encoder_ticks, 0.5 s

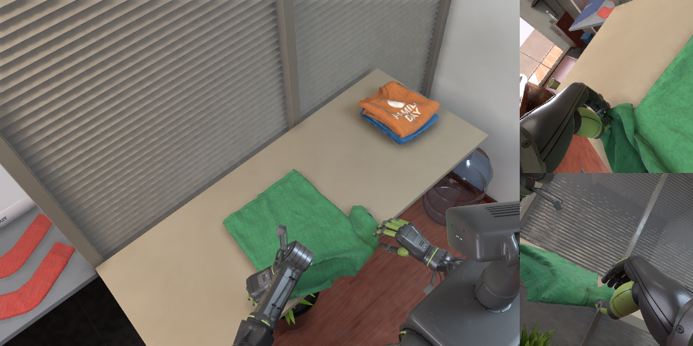R joints -21 40 -41 128 -84 -42 106, 356 -119 30, 78 25 -57, 59 0 81, 32, tips 15 23 125, 21 70 125, 4 70 125, -12 71 122, -27 73 109. L joints 66 42 -82 110 41 -111 125, 460 242 22, 0 0 -100, -45 -89 0, 0, tips 16 -44 122, 21 -57 125, 4 -54 124, -13 -51 122, -28 -53 109. Torso joints 479. Base. Camera -46 475 1290, 53 -31 -79, -62 -77 -12
1814,2501,1577,3510,1089,1574,3259,32,15,23,125,21,70,125,4,70,125,-12,71,122,-27,73,109,2794,2526,1111,3299,2509,785,3472,0,16,-44,122,21,-57,125,4,-54,124,-13,-51,122,-28,-53,109,479,0,0,2048

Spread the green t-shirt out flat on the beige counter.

1771,2671,1644,3618,1277,1583,3262,36,15,21,125,21,72,125,4,72,125,-12,73,122,-27,75,109,2794,2526,1111,3298,2509,785,3472,0,19,-65,112,20,-40,118,5,-49,122,-13,-50,122,-28,-53,109,479,0,0,2048
